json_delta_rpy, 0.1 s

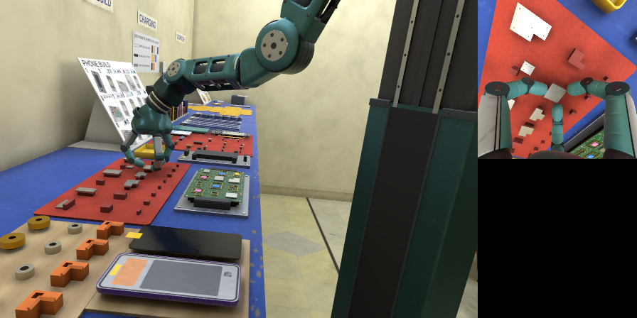R 369 -352 11, 0 0 -100, -92 38 0, 36, tips 0 -26 136, 23 13 136, -23 13 136. Base. Camera 474 457 262, -38 -89 -25, -93 37 9

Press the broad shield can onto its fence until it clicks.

{"arm": {"thumb": {"thumb_x": 0.0, "thumb_y": 2.1, "thumb_z": 0.7}, "index": {"index_x": -1.2, "index_y": -0.4, "index_z": 0.7}, "middle": {"middle_x": 1.1, "middle_y": -0.7, "middle_z": -0.1}}}
